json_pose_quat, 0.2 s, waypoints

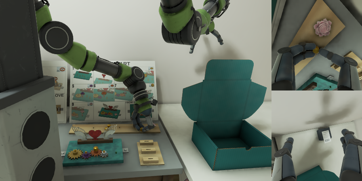R 729 -423 348, 56 -20 -81, 21 -91 37, 126, tips 0 -75 146, 12 74 147, -12 74 147. L 395 -189 8, 0 -1 -100, -60 -80 1, 8, tips 0 14 129, 12 -11 131, -12 -11 131. Base. Camera -356 -356 463, 91 24 -33, 27 -96 3
{"right": {"position": [0.729, -0.423, 0.348], "rotation": [0.151, 0.938, 0.153, 0.272], "gripper": 0.126, "thumb": [0.000, -0.075, 0.146], "index": [0.012, 0.074, 0.147], "middle": [-0.012, 0.074, 0.147]}, "left": {"position": [0.395, -0.189, 0.008], "rotation": [0.004, 0.949, -0.316, 0.000], "gripper": 0.008, "thumb": [0.000, 0.014, 0.129], "index": [0.012, -0.011, 0.131], "middle": [-0.012, -0.011, 0.131]}, "base": [0.000, 0.000, 0.000]}

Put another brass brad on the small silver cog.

{"right": {"position": [0.730, -0.424, 0.348]}, "left": {"position": [0.395, -0.188, 0.006], "rotation": [0.003, 0.949, -0.317, 0.000], "gripper": 0.000, "thumb": [0.000, 0.011, 0.127], "index": [0.012, -0.009, 0.129], "middle": [-0.012, -0.009, 0.130]}}
